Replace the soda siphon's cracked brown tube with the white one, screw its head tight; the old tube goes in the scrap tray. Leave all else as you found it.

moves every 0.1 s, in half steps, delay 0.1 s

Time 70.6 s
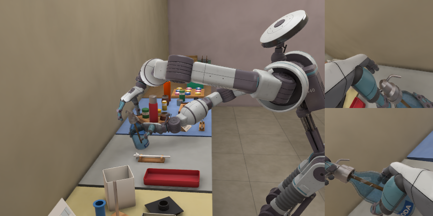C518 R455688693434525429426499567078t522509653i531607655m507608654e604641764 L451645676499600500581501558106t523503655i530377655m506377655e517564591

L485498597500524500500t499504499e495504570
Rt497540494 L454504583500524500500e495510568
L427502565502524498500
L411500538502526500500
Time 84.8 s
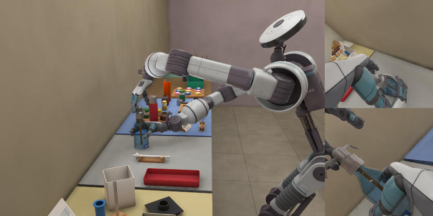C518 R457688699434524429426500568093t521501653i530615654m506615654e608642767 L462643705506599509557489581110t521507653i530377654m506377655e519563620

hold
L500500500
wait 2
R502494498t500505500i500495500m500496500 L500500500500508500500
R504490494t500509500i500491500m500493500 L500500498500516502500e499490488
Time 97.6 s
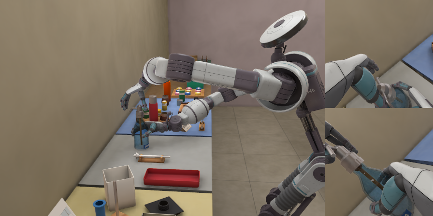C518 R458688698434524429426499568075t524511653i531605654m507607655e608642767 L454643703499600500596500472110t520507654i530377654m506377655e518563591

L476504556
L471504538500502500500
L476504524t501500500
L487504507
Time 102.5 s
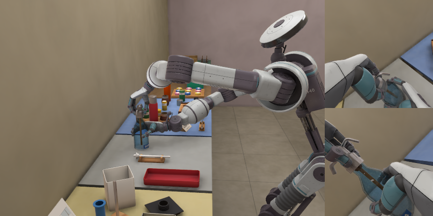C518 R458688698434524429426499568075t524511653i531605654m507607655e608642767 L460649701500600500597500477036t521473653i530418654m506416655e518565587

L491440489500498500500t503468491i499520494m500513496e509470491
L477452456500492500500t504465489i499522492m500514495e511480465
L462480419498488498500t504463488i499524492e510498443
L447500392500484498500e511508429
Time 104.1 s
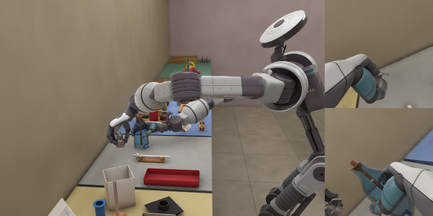C518 R457688698434524429426499568075t524511653i531605654m507607655e607642767 L434679643501600500600499508035t521473653i530418654m506416655e522581558

L482596467500494502500
L489584479
L494566494
L498548502500500500500
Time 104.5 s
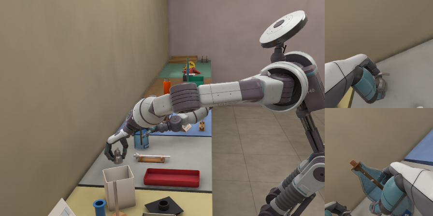C518 R457688698434524429426499568075t524511653i531605654m507607655e607642767 L431697637500600500599500511035t521473653i530418654m506416655e521592558

L498536502
L498522500
L500514500
L500514500
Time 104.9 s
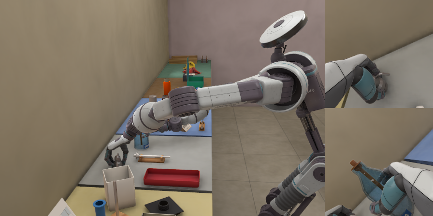C518 R458688698434524429426499568075t524511653i531605654m507607655e607642767 L431702637500600500599500511035t521473653i530418654m506416655e521594559

Lt503468491
hold
hold
Lt502483497i499510497m500506498
Lt500501500i500501500m500501500
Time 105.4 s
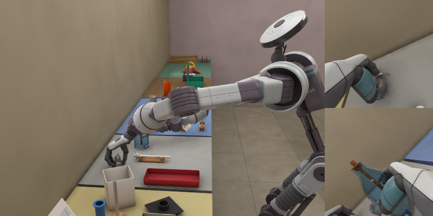C518 R458688698434524429426499568075t524511653i531605654m507607655e607642767 L431702637499600500599501511035t521473653i530418654m506416655e521594560

L498510500i500499500m500499500
hold
L498508498t500499500i500498500m500498500
L500504498t500500499m500498500e500494500
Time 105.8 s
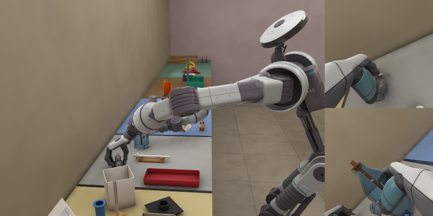C518 R458688698434524429426499568075t524511653i531605654m507607655e607642767 L431702637500600500599500511039t521476653i530417654m505415654e521594559

L500496500t500503500i500494500m500494500e500490500
L498486502t500506500i500488500m500489500e502488496
L496466502t500508500i500485500m500489500e505482490
L498448500t500509500i500487500m500489500e505476486
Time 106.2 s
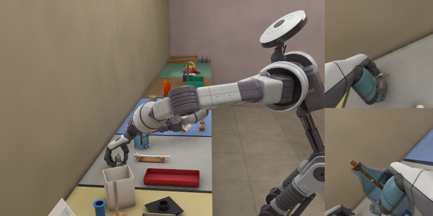C518 R458688698434524429426499568075t524511653i531605654m507607655e608642767 L431700637500600500599500511052t521480653i530408655m505407654e521592559

L498438500t501509500i500490500m501490500e507472482
L498440500t501510500i500491500m501490500e507472484
L496446502t500511500i500490500m500490500
L496460502t500509500i500491500m500491500
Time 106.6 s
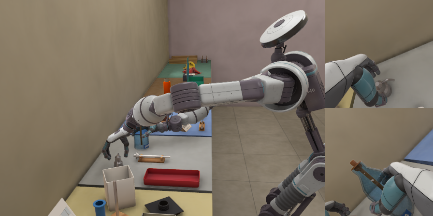C518 R458688698434524429426499568075t524511653i531605654m507607655e608642767 L431688637500600500599500511077t522491653i530394655m506394654e523586555

L498478500t500505500
L498486500t500501500
hold
hold
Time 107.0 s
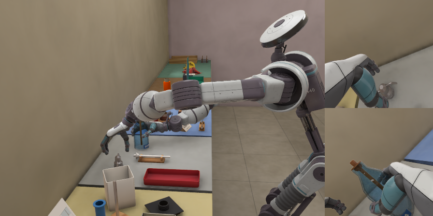C518 R458688698434524429426499568075t524511653i531605654m507607655e608642767 L432682637500600500599500511090t521497653i530387655m506387654e523585554

L496504502
hold
hold
Lt500501500i499499500m500501500
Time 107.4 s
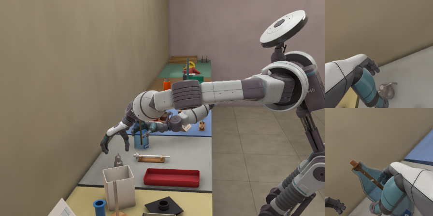C518 R458688698434524429426499568075t524511653i531605654m507607655e608642767 L431682637500600500599500511090t521497653i530387655m506387654e523585554

Lt500504500i497495500m500514498
Lt500510500i495489500m500539480
Lt500514499i493489499m502554453
Lt500512499i494489498m503541446
Lm502519461
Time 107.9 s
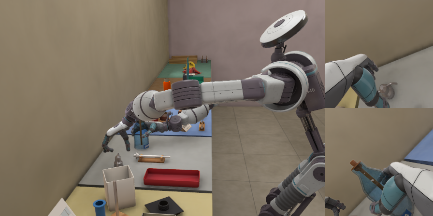C518 R458688698434524429426499568075t524511653i531605654m507607655e608642767 L431682637500600500599500511083t521509653i524375654m507436621e523585554

hold
Lm500501494
hold
L498498504502502500500t500493501i500504501
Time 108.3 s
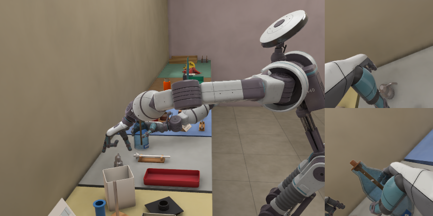C518 R458688698434524429426499568075t524511653i531605654m507607655e608642767 L431682637500600500599500511085t521513652i521370653m508446594e523585554

L499490508506504498500t500489501i500507502
L503472516512510495500t500487501i500509502
L508450527521516491500t500489500i500510501
L511430539529522488500t500489500i500511500e516484467
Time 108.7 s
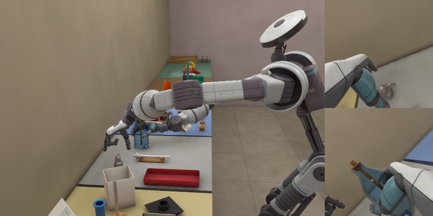C518 R458688698434524429426499568075t524511653i531605654m507607655e608642767 L432678639502600506600498506069t521501653i522379655m508446593e525584551

L513416545535526486500t500489500i500510500e519482465
L514410555539530485500t500489500i500510500
L516412561541530485500t500489500i500510500
L519424572541532483500t500489500i500511500
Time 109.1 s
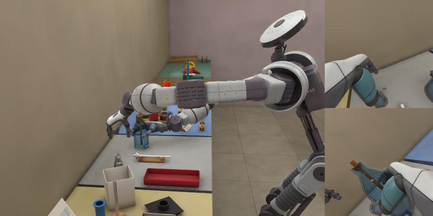C518 R458688698434524429426499568075t524511653i531605654m507607655e608642767 L436661650514595527598490486049t521488653i522392655m508446593e528583545

L524436582543532483500i500511500
L526452592543532483500t500498500i500505500
L529472598541530485500t500499500i500505500e480538535
L531490604537528485500t500498500i500504500
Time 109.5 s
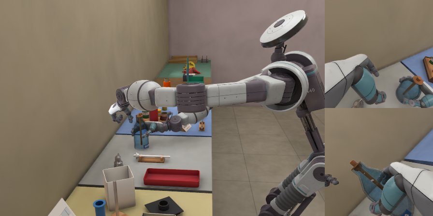C518 R458688698434524429426499568075t524511653i531605654m507607655e608642767 L443648667531582547591487462035t521480653i522403655m508446593e526588548

L535504605533524486500t501489499i501513499m500500497
L535514595527520488500t500499500i500501500m501500500
L535518579521514491500m500500501e485538537
L532518562512508495500
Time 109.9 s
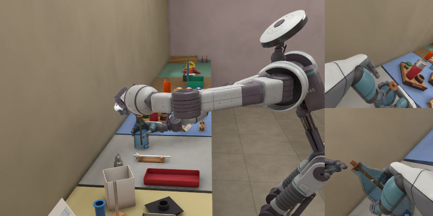C518 R458688698434524429426499568075t524511653i531605654m507607655e608642767 L450647687546569556583490445027t522475653i522410655m509446592e522597558

L527520546
L522518532
L513514519
L505508510
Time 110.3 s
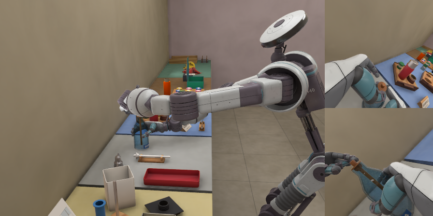C518 R458688698434524429426499568075t524511653i531605654m507607655e608642767 L456650695548566558582491443032t521478653i522406655m508446593e521599560

L502506506
hold
hold
hold
